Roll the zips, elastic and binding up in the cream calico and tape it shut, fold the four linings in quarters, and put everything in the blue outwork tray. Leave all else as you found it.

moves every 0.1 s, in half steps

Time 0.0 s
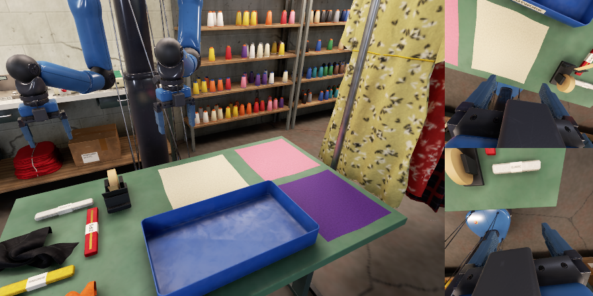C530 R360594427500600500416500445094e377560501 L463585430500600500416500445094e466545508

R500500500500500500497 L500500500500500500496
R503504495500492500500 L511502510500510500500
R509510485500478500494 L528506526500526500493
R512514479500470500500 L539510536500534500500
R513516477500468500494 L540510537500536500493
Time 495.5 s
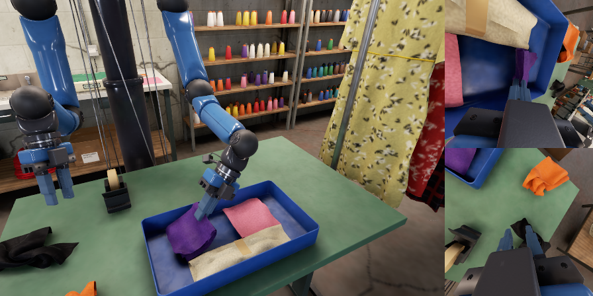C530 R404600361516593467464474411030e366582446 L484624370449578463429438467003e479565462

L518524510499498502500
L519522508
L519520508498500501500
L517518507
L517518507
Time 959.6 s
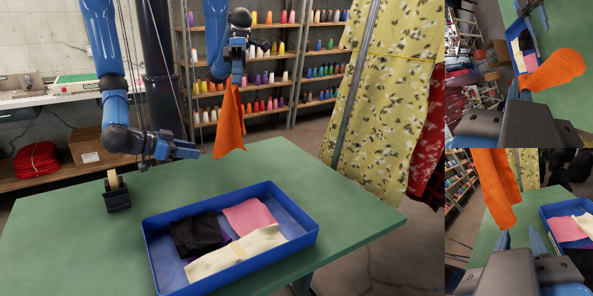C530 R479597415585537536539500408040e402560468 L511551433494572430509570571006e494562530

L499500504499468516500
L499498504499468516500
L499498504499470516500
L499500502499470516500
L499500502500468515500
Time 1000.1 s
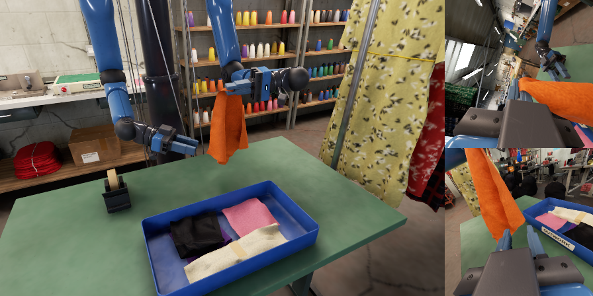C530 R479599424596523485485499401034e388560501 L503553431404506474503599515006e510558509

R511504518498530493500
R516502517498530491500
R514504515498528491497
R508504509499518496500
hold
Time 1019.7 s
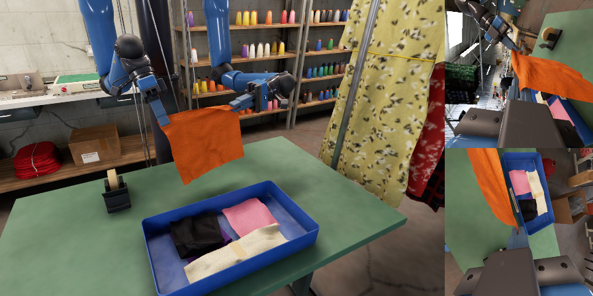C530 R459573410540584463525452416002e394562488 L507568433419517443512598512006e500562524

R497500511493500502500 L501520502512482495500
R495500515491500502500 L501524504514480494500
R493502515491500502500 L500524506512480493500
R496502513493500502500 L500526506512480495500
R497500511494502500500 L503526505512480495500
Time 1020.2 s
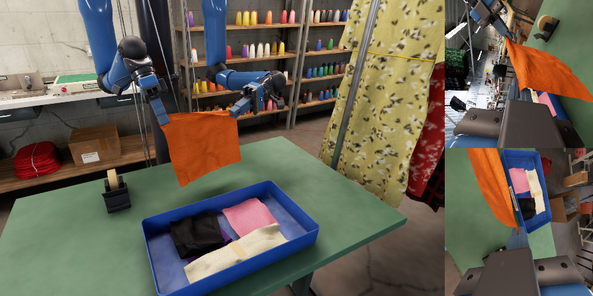C530 R458573414539582457526446420002e389562493 L507575434432528433513596526006e493562531

R497500511494502500500 L503526503514480494500
R498502514493500502500 L503526503514480494500
R496502513491500502500 L501524504512480493500
R496500513491502502500 L503524505512478493500
R496500513493502502500 L502524507512478493500
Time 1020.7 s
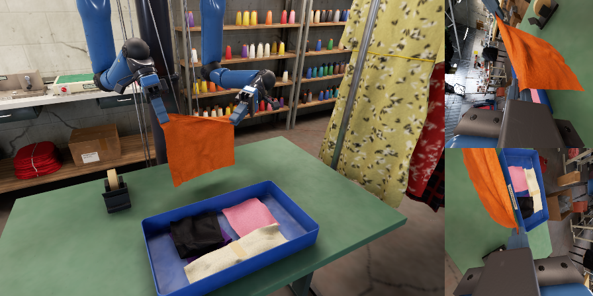C530 R457574417537579451525441423002e384561497 L508582435448541425512591541006e486561539

R496502513493500502500 L502524507512482493500
L501516502507488496500
hold
hold
hold
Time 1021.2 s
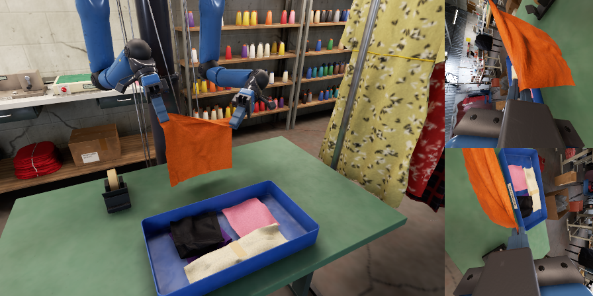C530 R457574419536578449526439425002e381560498 L508585436456546423511588547006e484561543

hold
hold
hold
hold
hold
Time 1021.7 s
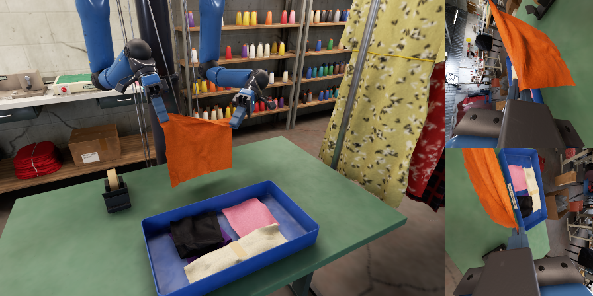C530 R457574419536578449526439425002e381560498 L508585436456546423511588547006e484561543

B494500500
B481500500
B465500500
B453500499
B445500499
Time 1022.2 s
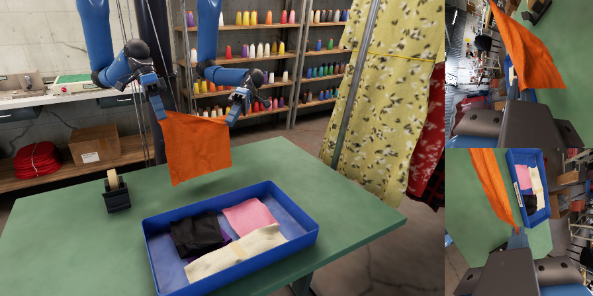C530 R452575429536578449526439425002e376560510 L503586446456547423511588547006e478561555

B443500500
L499498504500500500500 B446500500
B455501499
B468501499
B483500500
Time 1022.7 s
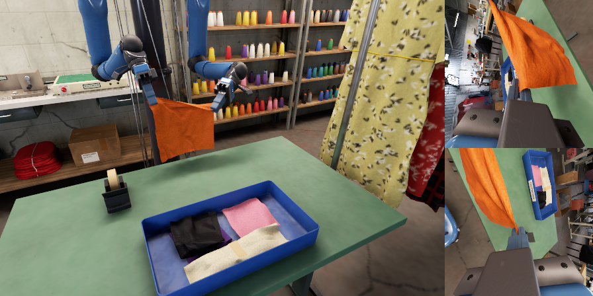C530 R439573456536577448525438426002e365560535 L491585473456546423511588546006e467561579

hold
hold
hold
hold
R498496506
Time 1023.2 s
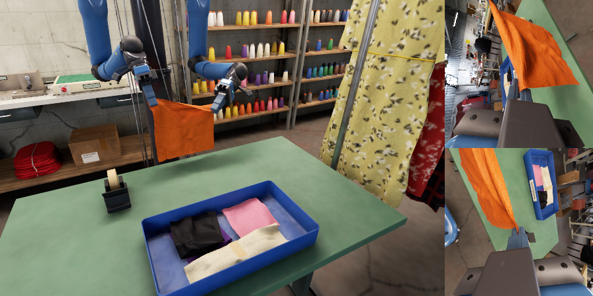C530 R440574455536578449526439425002e364560536 L491586472456547423511588547006e467561580

hold
hold
hold
hold
hold
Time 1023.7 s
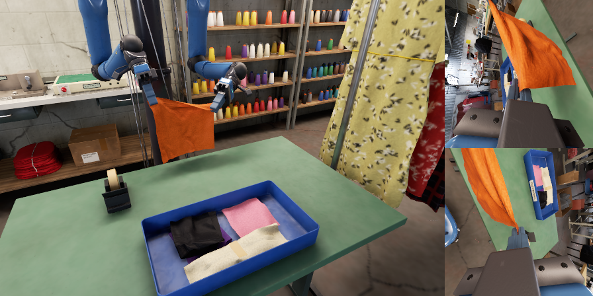C530 R439574456536578449525439425002e364560536 L491585473456546423511588547006e466561580

hold
hold
hold
hold
hold
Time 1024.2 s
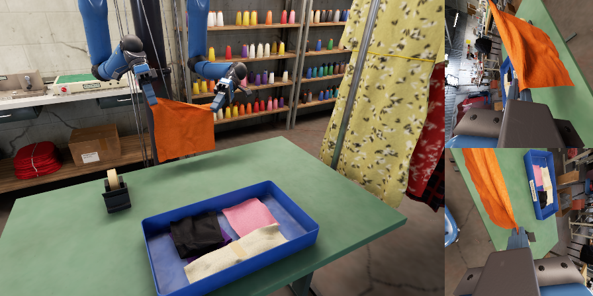C530 R439574456536578449525439425002e364560536 L491585473456546423511588547006e466561580

hold
hold
hold
hold
hold
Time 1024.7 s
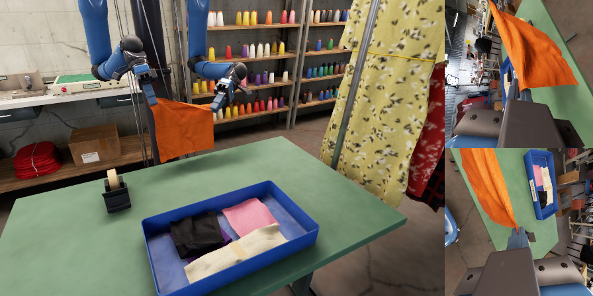C530 R439574456536578449526439425002e364560536 L491585473456546423511588547006e466561580

hold
hold
hold
hold
hold
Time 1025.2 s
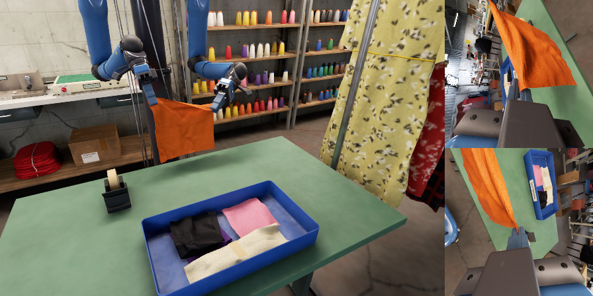C530 R440574456536578449526439425002e364560536 L491585473456546423511588547006e466561580

hold
hold
hold
hold
hold
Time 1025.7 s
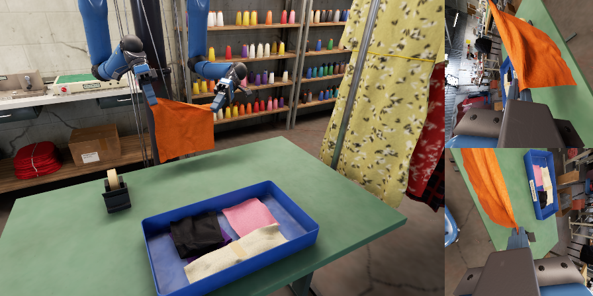C530 R439574456536578449526439425002e364560536 L491585473456546423511588547006e466561580

hold
hold
hold
hold
hold
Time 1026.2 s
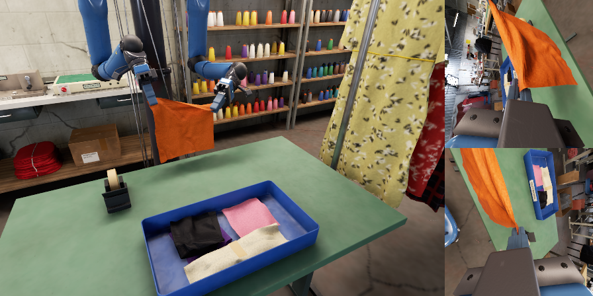C530 R439574456536578449526439425002e364560536 L491585473456546423511588547006e466561580

hold
hold
hold
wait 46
R498510501 L498510499
R494520505499500502500 L498520499
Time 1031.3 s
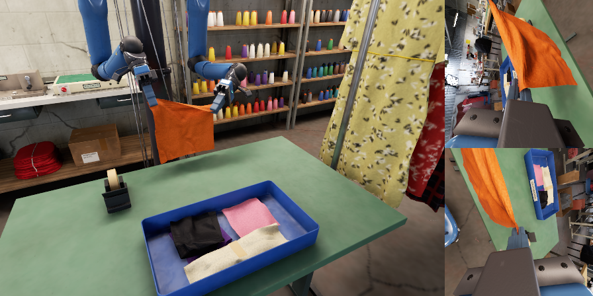C530 R439575456536578449526439425002e364560536 L490587473456546423511588547006e466561580

R495524503 L498524499
R498524499499500502500 L501526498502500499500
R505524491503500503500 L505528489
R510526480507498504500 L510528482
R514526469510498507500 L514528473
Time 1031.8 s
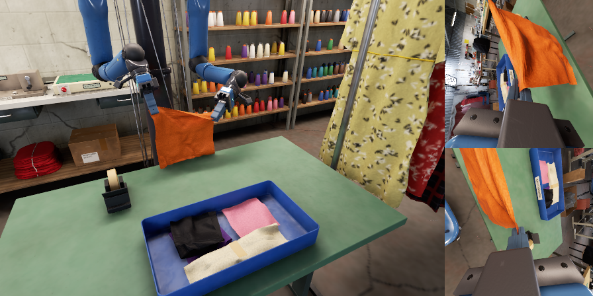C530 R440582454534581452528442423002e365560536 L492594470456547424511587547006e468561578

R517528463512498508500 L516528467502500499500
R518528461512498508500 L517528463505500497500
R517528463512498508500 L519528464505500497500
R515528465512500508500 L518528468503498497500
R514530469512500508500 L515528471502496499500
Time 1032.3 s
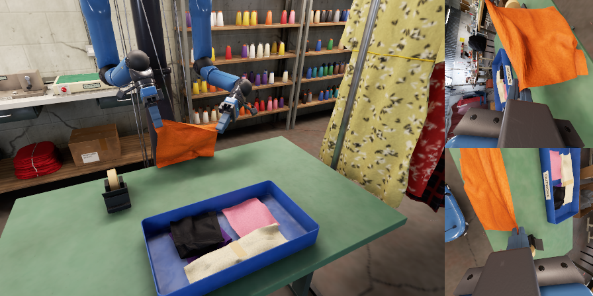C530 R445591443528588462533454417002e377562524 L496603460457550425513586550006e475562570

R514532469510498507500 L514528473
R515532471508498507500 L514530473501496498500
R515532471508498507500 L514530473502496499500
R514532469511500505500 L514530473502496499500
R514534467511500505500 L515532471
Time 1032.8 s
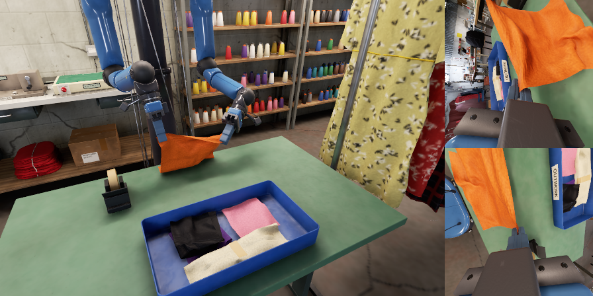C530 R449600435522593471536465414002e386561514 L500611452460552424511585552006e480562562

R514536467510498507500 L515532469501498498500
R516536467510498507500 L517532470501498498500
R517538465510500507500 L517534472501496498500
R517538463508500507500 L515534471501496496500
R516536467509498505500 L515532471
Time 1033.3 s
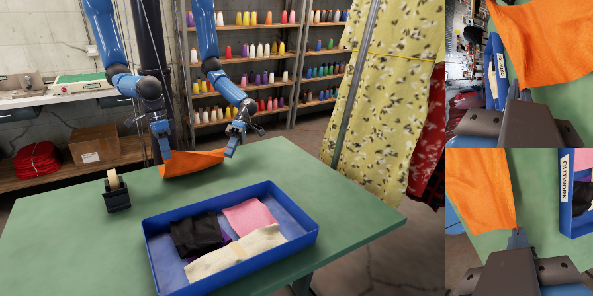C530 R454611425516597481539476411002e395558501 L505621444463553424512584552006e486560553

R508520481 L510518482
R502506494502500501500
hold
hold
hold
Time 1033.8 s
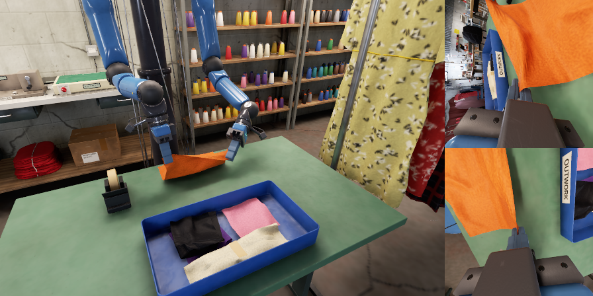C530 R454613424516597483540478411002e397557498 L505622443463553424512584552006e488560550

hold
hold
hold
L500500500
hold
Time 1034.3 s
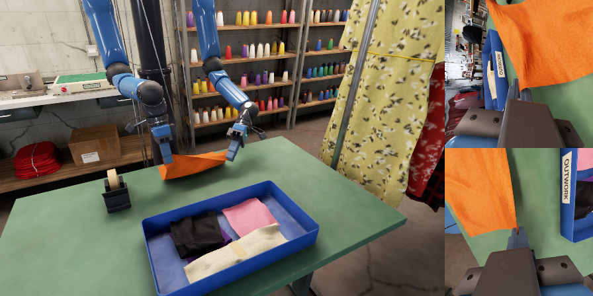C530 R454613423516597483540478411002e397557498 L505622442463553424512584553006e488560550

hold
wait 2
R500498500
L500498500
Re501510498 Le497512503
Re501518498 Le496522507
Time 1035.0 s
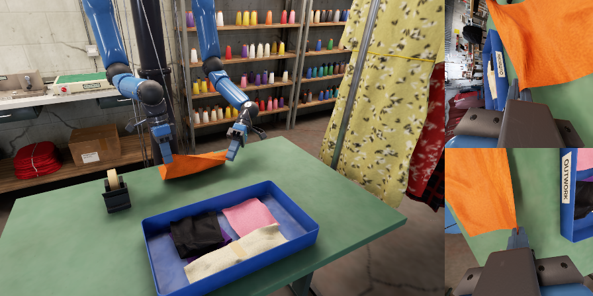C530 R454613424516597483540478411002e397558498 L505622442463553424512584553006e488560550

R500498500e501522498 Le495526509
Re502524499 Le495528509
Re503528497 Le495532509
Re503532497 Le495536509
Re504534495 Le495538509
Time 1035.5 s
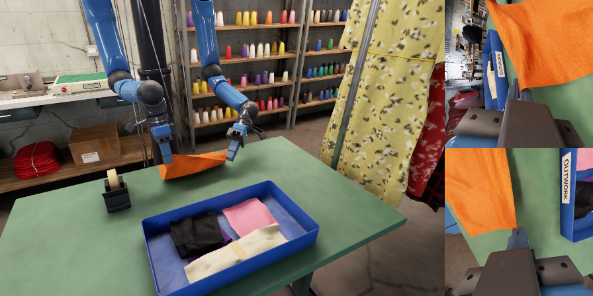C530 R454613423516597483540478411002e397565497 L505622442463553424512584553006e486569552

Re504536495 Le495540509
Re504536493 L500498500e496542507
R500498500e506538493 Le496542507
Re507538492 Le496542505
Re507536492 Le497542503
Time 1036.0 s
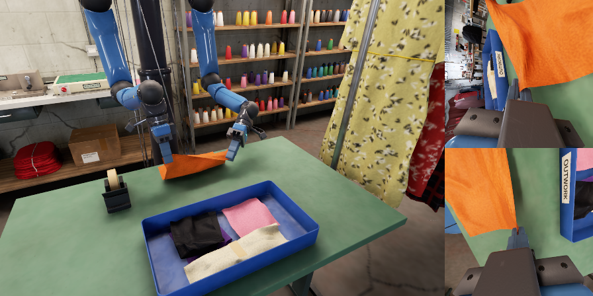C530 R454613424516597483540477411002e399575496 L505622442463553424512584553006e485580554

Re507536490 Le497540503
Re507536490 Le499540502
Re507536490 Le499540502
R500500500e510534488 Le500540500
Re510532488 Le500540500
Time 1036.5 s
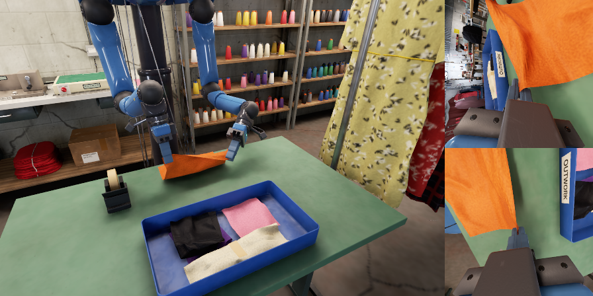C530 R454612423516597483540478411002e401585493 L505622442463553424512584553006e485592555

Re507528490 L500500500e501534498
Re507522492 Le501526498
Re506518493 Le501520498
R500502500e504514495 Le501516498
Re503510497 L500502500
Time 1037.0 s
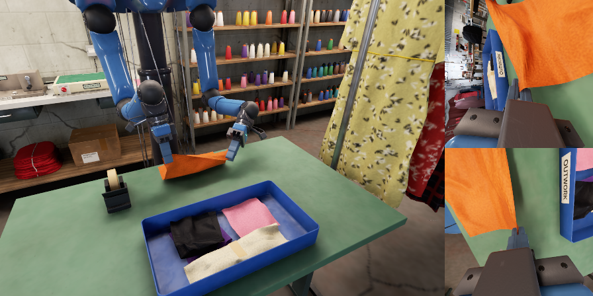C530 R454613423516597483540478411002e402591491 L505622442463553424512584553006e485599555

hold
hold
hold
L499500502
hold
hold
L500500500
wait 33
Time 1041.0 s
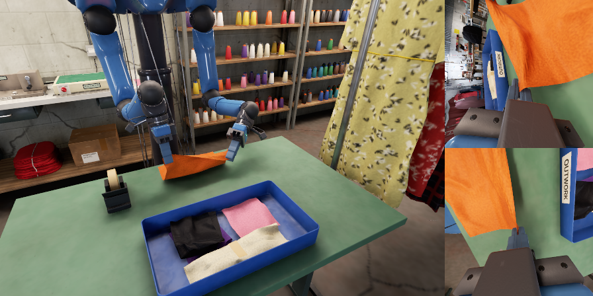C530 R454613423516597483540478411002e402592491 L505622442463553424512584553006e485599555

R506518487505500504500 L505512489501498498500
R512536472510500507500 L513524479501498496500
R515540465514500508500 L514526473502498494500
R514540467514498508500 L514524473502498494500
R513536470512498508500 L513520477501498496500
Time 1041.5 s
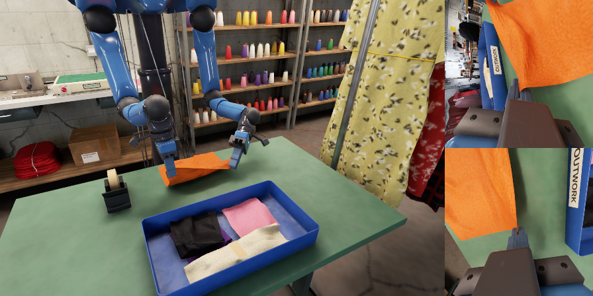C530 R458623416509599494542491410002e407587483 L509628436466555424514583554006e487598550

R512534472510500507500 L513518479501498496500
R512530472510500507500 L512516481502498494500
R512530474511500505500 L513514479500498494500
R512530474511500505500 L513514479500498494500
R512528474508500507500 L510512480499498496500
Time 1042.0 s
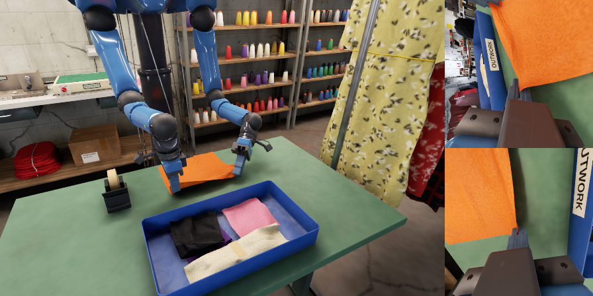C530 R461631408503600504542503409002e413578473 L512633430470557424518582554006e490597545

R511524476508498507500 L510508482499498496500
R510520482509498505500 L508506486499498496500
R506516485509500505500 L507502490499500496500
R503512489507500504500 L504500495
R502506494 L501498498
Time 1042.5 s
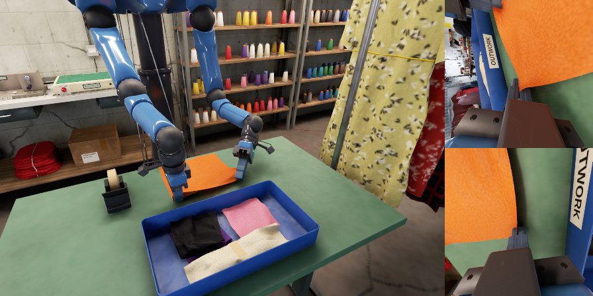C530 R463636404498599512542512410002e420564462 L514634427472558423520582554006e491596542

R501502498502500501500
hold
hold
hold
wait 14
L500498500500500500510
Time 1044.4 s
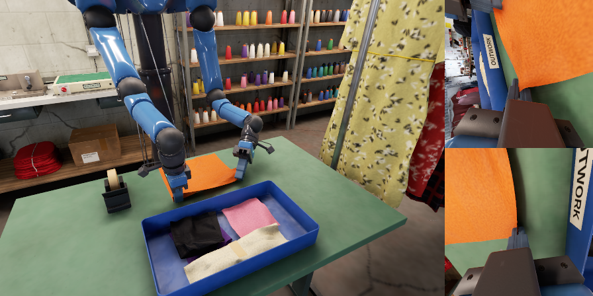C530 R463637404498599513542512410002e420563461 L514634427472558423520582554006e491596542

L500496500500500500506
L500494500
L502494501500500500512
hold
L502496501500500500508
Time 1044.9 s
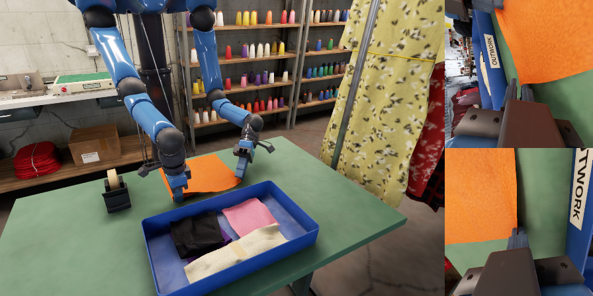C530 R463637404498599513542512410002e420563461 L514633427472558423520582554020e491596542

hold
L501498502
L505500504
L512500508
L519500512
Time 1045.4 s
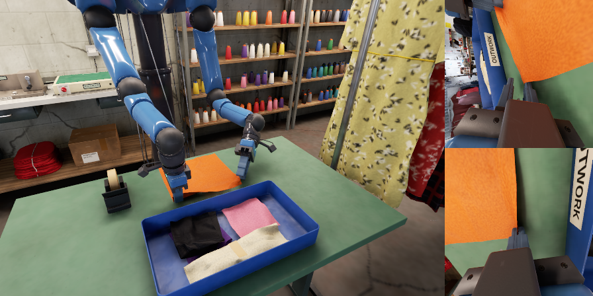C530 R463637404498599513542512410002e420563461 L516633429472558423520582554024e491596542

L523502513
L525502516
L526500516
L526500516
L526498516
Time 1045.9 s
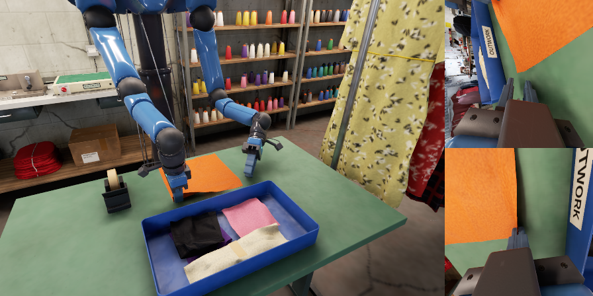C530 R463637404498599513542512410002e420563461 L523633433472558423520582554024e493596543

L526494518
R500498500500500500510 L526494518500500500503
R500498500500500500507 L518494516
R500500500498500499513 L513492512502498501500
L503492511514494502500
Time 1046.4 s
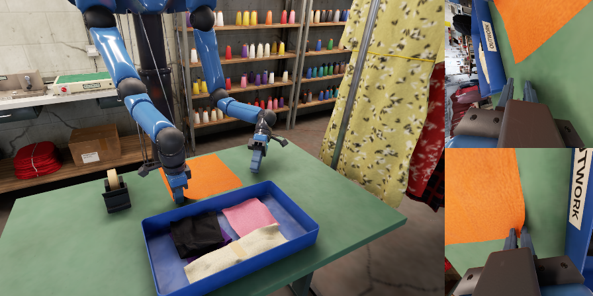C530 R463637404498599512542511410012e420563462 L528631437472559424519581556027e495596545

R500500500500500500510 L497492510528492504504
R501498498498500499500 L493488508532490505500
R501500496 L491486508532488505500
R502500492494500498500 L489484507534488506500
R506496485490500497500 L488482507534490506500
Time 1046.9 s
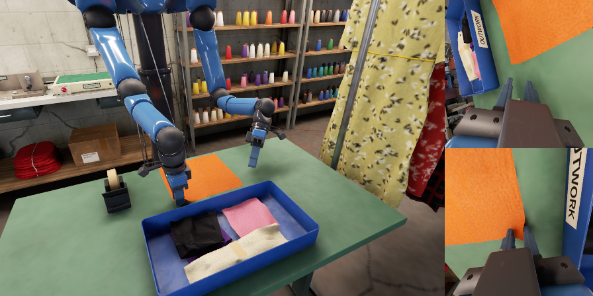C530 R464637402499600508542508410022e420564462 L526628439476578442508561579028e496594540

R508500481489500497500 L485482508534490506500
R511498476489500495500 L483486509532490505503
R508498479489502495500 L483490509532490505500
R507494483489502497504 L483494509532488505500
R502484494490500499500 L481498509527486502500
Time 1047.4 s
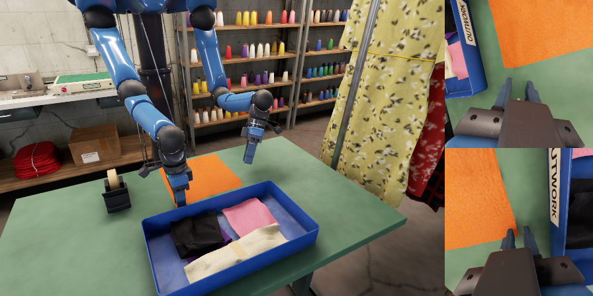C530 R466635397503600498542497409022e420565463 L522625442477591466496534594031e498590531

R499470504492500500508 L480500511520482496500
R497462510494500500500 L476500512519482493500
R496462513496500501505 L474500511517482493500
R495476517 L471502512517482493500
R494490519502500501500 L469502514519480493503
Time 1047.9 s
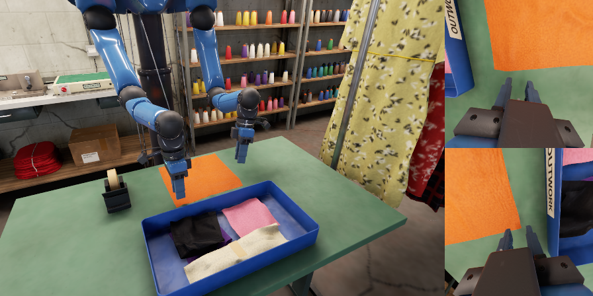C530 R465627400502600494542493409031e417572469 L514626445488597479480519596031e493590529

R491496524504500501500 L467502513517480493500
R489496530504500501500 L464502514517482493500
R487496536504500501500 L461502518519482493500
R485496542504500501503 L459500517517482493500
R482498545 L457500517517482493500
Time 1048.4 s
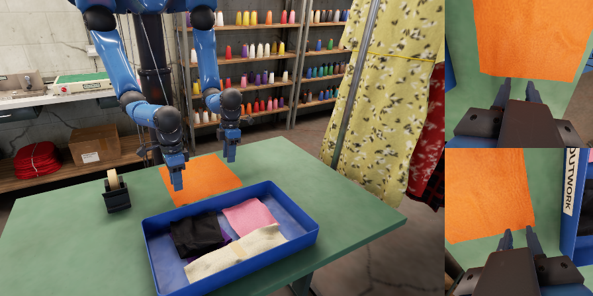C530 R462626410502600497542497409031e414578474 L504626449498600494464505593034e487591527

R481498549503500503500 L458502515516482494500
R481498555 L474500509511488497500
R480498559504500501500 L491500503
R477500562504500501500
R478500560
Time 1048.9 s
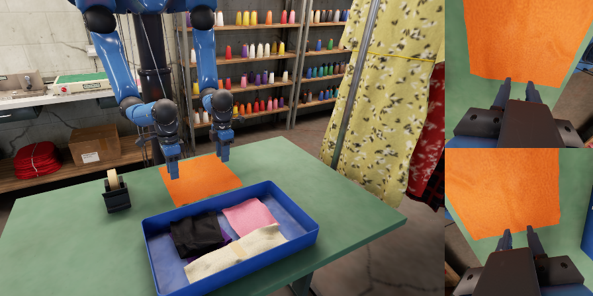C530 R456626425500600499542499409034e408587485 L499626451500600501457499590034e485590526

R485500537502500501500
R494500513
R500500500
hold
hold
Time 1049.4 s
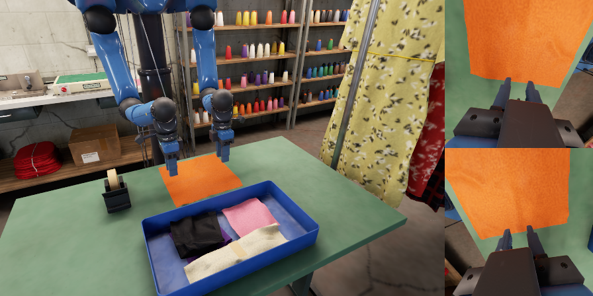C530 R455626428500600500542500409034e406589488 L499626451500600501457499590034e485590526

hold
L499498502
L499498502
hold
hold
R500514500500498500500 L498514499
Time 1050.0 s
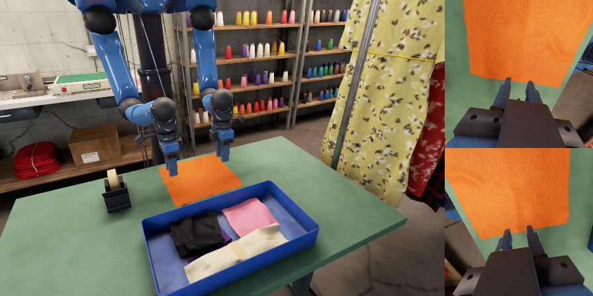C530 R455626428500600500542500409034e406589488 L499626451500600500457500590034e485590526

R501528498 L495528496500498500500
R501530498500498500500 L495530496
R502526499500498500500 L495528494500498500500
R502524501500498500500 L497524497
R500520500500498500500 L498520499498498499500
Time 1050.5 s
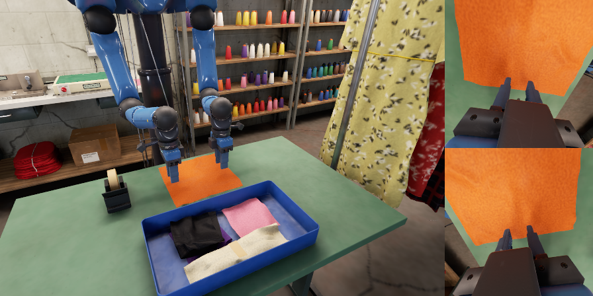C530 R455634428500600500544500410034e406590489 L498634450500600501456499590034e484591526

R500518500500498500500 L498516499
R500514500 L498514499
R500512500 L500514500
R500512500 L500512500
R500510500 L500508500
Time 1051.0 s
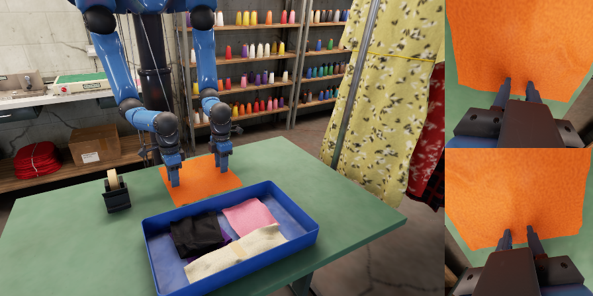C530 R455638428500600500545500410034e405590489 L498638450500600500455500589034e484591528

R500506500 L500506500
hold
hold
R500504500500500500495 L500504500502500501495
hold
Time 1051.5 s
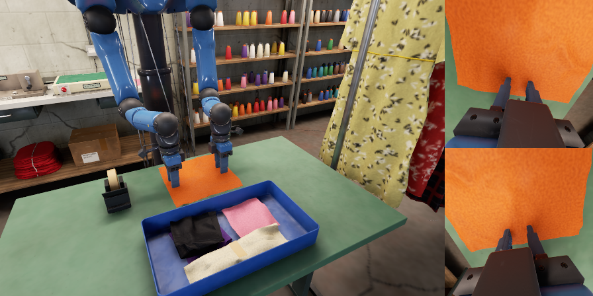C530 R455638428500600500545500410034e405590490 L498638450500600500455500589034e484591527

L500504500500500500500
R499504502500500500495
hold
R500504500502500501495 L502504501500500500495
hold
